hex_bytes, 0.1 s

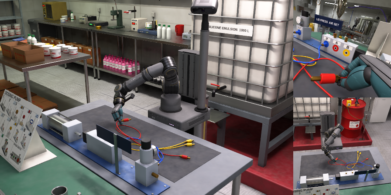R -153 747 1638, 33 83 -45, -61 -18 -77, 0, tips 8 39 103, 15 38 104, 5 38 53. Base. Camera 1696, -1 34 94, 100 2 0

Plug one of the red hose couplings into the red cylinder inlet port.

7B27FF7DB7797DC8AEFFF800800800800800800800800800800800800
